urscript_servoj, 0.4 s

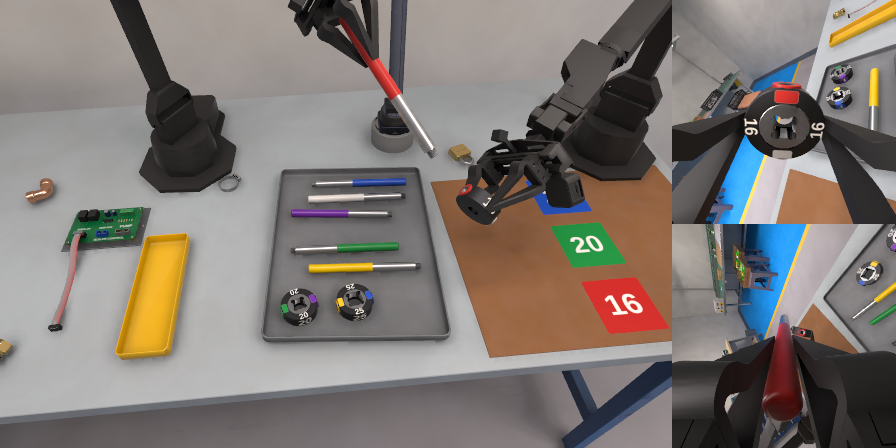R joints 61 -6 80 -21 58 -67, 338 -90 391, 62 49 -61, -44 -42 -79, 15. L joints 49 5 116 6 -11 131, 414 68 201, 63 -70 -34, -69 -31 -65, 59. Camera 839 -132 647, -67 -1 -75, 2 100 -2
servoj([1.0728, -0.0985, 1.3881, -0.3701, 1.0130, -1.1699]) # right
rq_move(195) # right
servoj([0.8564, 0.0854, 2.0175, 0.0983, -0.1884, 2.2867]) # left
rq_move(25) # left

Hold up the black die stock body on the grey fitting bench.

rq_move(234) # right
servoj([0.7944, 0.0309, 2.0868, 0.1220, -0.4787, 2.1598]) # left
rq_move(64) # left
